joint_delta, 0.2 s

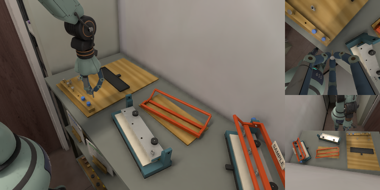R joints -15 10 131 -3 34 92, 336 89 145, 0 0 -100, 26 -96 0, 9, tips 0 -13 146, 11 6 146, -11 6 147. Torso joints 304. Base. Camera 97 -504 614, 50 59 -63, 77 -63 3

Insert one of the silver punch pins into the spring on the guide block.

R581488504507507410491t500508496i488493493m512493493 B500500500
